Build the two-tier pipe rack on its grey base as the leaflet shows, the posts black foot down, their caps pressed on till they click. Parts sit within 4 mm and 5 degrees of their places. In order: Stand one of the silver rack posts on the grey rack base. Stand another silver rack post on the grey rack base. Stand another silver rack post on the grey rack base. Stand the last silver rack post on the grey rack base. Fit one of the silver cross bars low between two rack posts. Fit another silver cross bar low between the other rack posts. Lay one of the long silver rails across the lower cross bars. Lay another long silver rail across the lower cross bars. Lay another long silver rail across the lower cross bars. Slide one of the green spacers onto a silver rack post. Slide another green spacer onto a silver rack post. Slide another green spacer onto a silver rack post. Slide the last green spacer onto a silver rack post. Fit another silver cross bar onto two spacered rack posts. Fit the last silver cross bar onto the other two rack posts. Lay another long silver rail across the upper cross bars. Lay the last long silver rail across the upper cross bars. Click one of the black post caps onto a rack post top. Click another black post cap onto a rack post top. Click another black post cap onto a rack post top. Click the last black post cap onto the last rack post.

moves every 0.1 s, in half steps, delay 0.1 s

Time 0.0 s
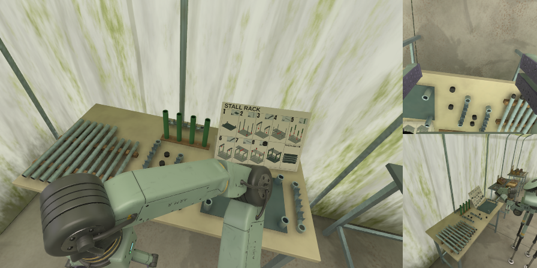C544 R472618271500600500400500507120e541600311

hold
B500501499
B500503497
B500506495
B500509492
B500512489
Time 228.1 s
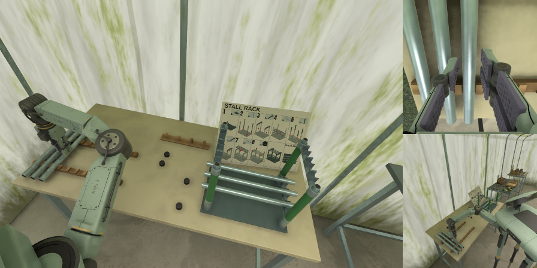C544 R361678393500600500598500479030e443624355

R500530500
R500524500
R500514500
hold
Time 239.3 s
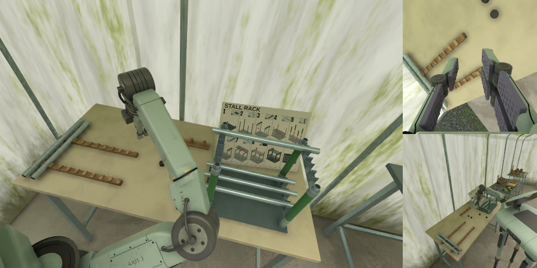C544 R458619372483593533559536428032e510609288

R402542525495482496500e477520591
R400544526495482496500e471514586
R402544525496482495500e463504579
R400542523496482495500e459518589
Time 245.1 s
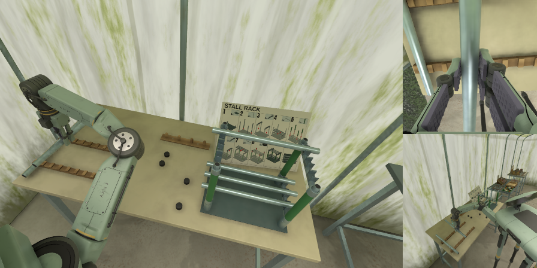C544 R378653388496600502595505469020e459614347

R596452472502510506500
R597454474503510508500
R600454471506512508500
R600456471506514508500
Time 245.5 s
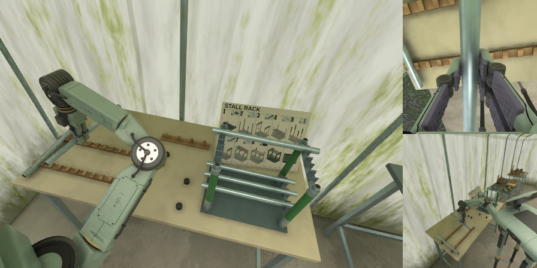C544 R398643382490599505592511461020e478611336

R600456471506514508500e578510433
R600458471504514509500
R600458471506514508500
R600458471506516508500
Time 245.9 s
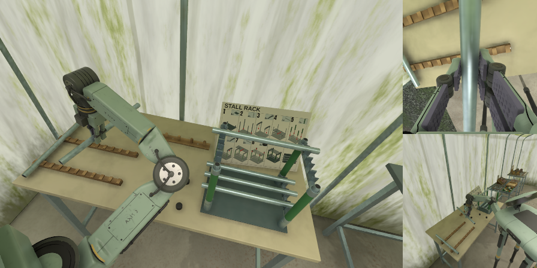C544 R420634376484598511586519453020e495612321

R600456471507516510500
R599456472509516509500e548520430
R597456474509518509500
R597456474509518509500
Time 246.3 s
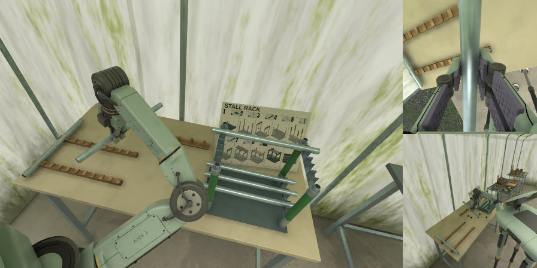C544 R441624370479596519578528445020e507615306

R598452475510520510500e528494410
R600452474511520509500e523490409
R596452475511522509500
R595454478511522509500
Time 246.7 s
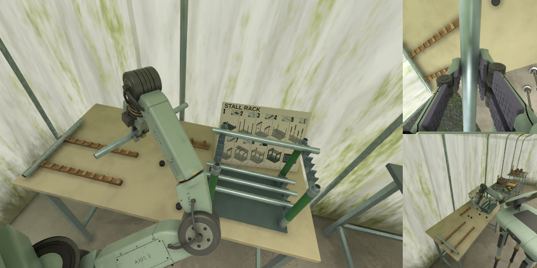C544 R462615364475593529567538437020e514616288

R598454478510524507500
R598454478510526507500e499484431
R599456480512526506500e496482431
R600458481512528506500
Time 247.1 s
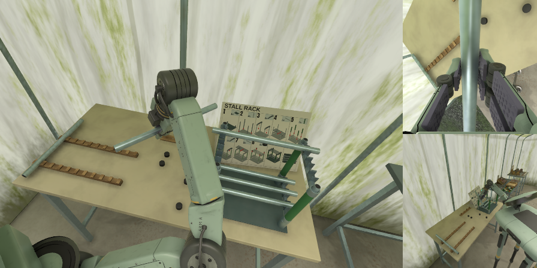C544 R483605360475588540552547429020e516616275

R604462483512530506500
R607468487512532506500
R605476488514534505500
R606484489512536503500
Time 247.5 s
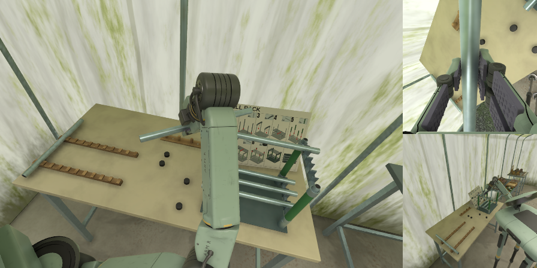C544 R506597356480583553533556424020e515614265

R610494491510538503500
R610504494510538503500
R610516499508538501500
R609528500508538501500
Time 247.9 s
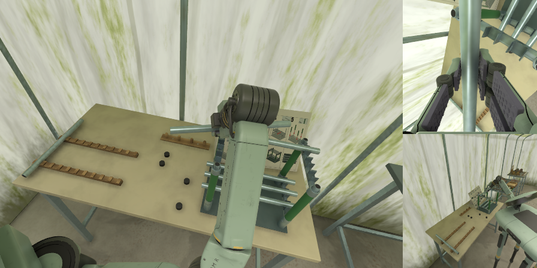C544 R529595354493578562510563423020e515615259

R601538503507536500500e508530484
R592544504506534498500
R568540505503524498500
R542526504502514499500
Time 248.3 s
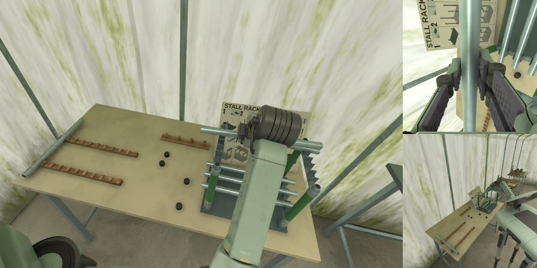C544 R551603354510575566489566426020e517620256

R520514503502508499500
hold
hold
hold
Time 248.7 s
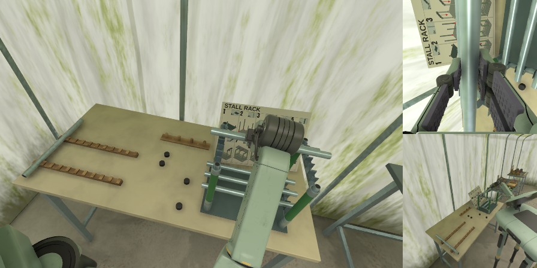C544 R557607355515574566484567428020e517622255

R500510503
R500520503499498498500
R502528503
R504526502
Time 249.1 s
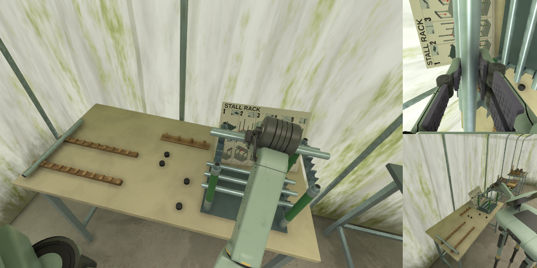C544 R557609355515574566485567427020e517623255

R503526500
R499522498
R499520498
R500518500
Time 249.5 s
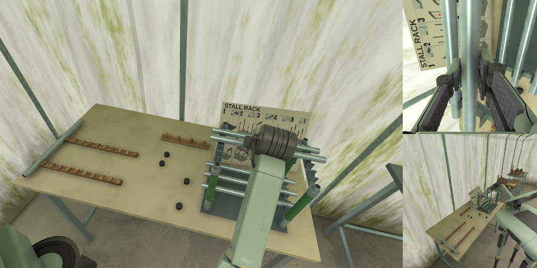C544 R557615355515574565485567427020e518627253

R501516502
R500514500
R500508500
hold
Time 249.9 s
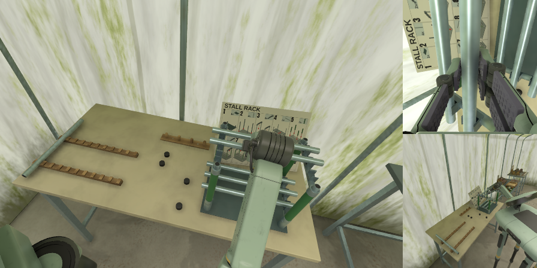C544 R558618355515574566485567428020e519629252

R501506502
hold
R501506502499500498511
hold
hold
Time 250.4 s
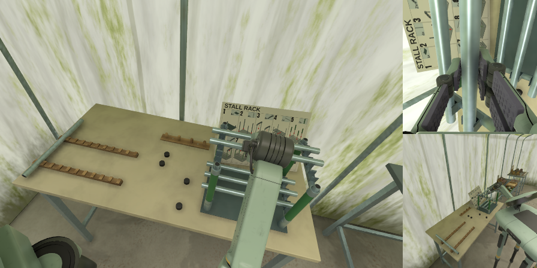C544 R558618355515574566485568428021e519630251

hold
R499498498
R497488490
R495474479
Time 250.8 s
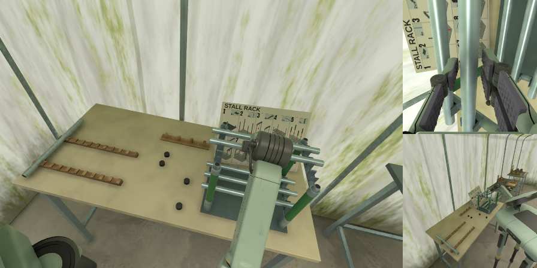C544 R558619356515574566485567428032e519630251

R490458465
R483446460500498503500
R460438469495488504500
R433436487492478506500
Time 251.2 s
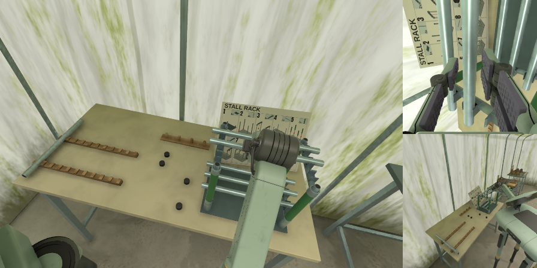C544 R555611349514574565485567427032e517626249

R413446499492474506500
R400456506492472506500
R395472509491470504500e498482528
R392488515491470504500
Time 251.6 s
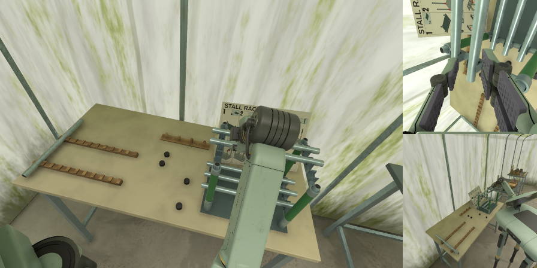C544 R538599347500578563496563422032e515617252

R390504519492470503500
R394512521494472502500
R392520525494472502500
R396526524493474500500
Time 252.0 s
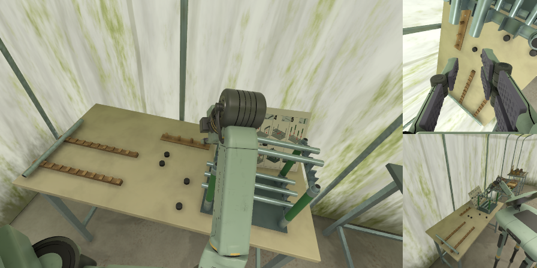C544 R515598351487581557512558420032e515616257

R397530525494476499500
R400534526494478499500
R400536529494478499500e507512540
R402538529497478500500
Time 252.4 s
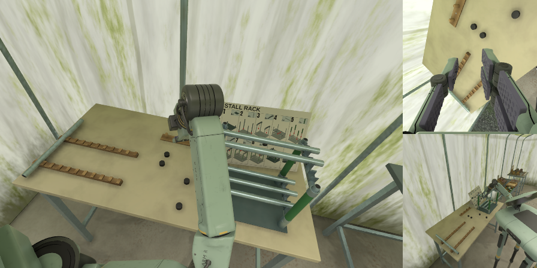C544 R493604356478584550527554420032e516617263

R403538526497478500500
R403540526496478498500
R402540529495480496500
R402542529498480497500
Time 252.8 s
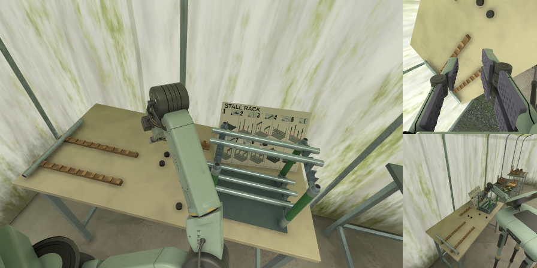C544 R472613362472586543540551424032e517618272

R403542526498480497500
R404542528498480497500e490498561
R402542529498482497500e487496567
R402542529498482497500e482492567
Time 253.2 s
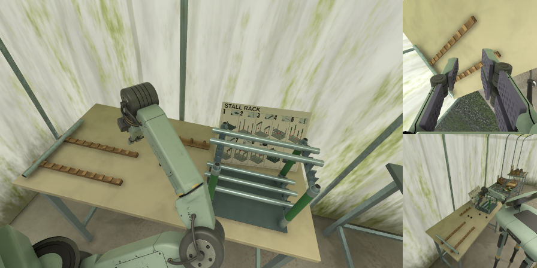C544 R452621368469588537552548430032e515616283

R406542527498482497500e478492568
R407542526498482497500e473496572
R407542528499482496500e469514590
R407542528498482494500e464516593
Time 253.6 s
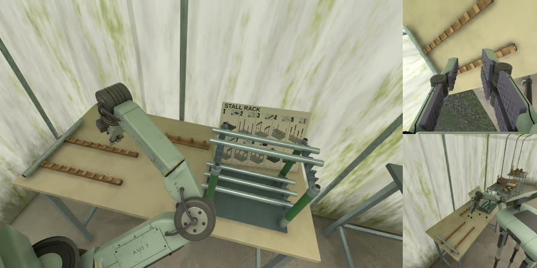C544 R431631374467589530563545436032e510615299

R404544528498482494500e456504586
R406544527498482494500
R404542525499482496500e445500575
R404544528499482496500e439524586
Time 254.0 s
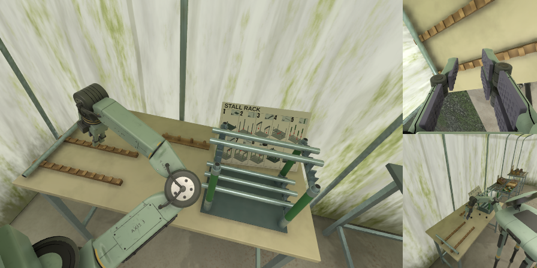C544 R411640380468591524573540445032e500616317

R406544527498484497500e434528586
R404544525496484495500e428520577
R404544525498482494500
R404544525498482494500
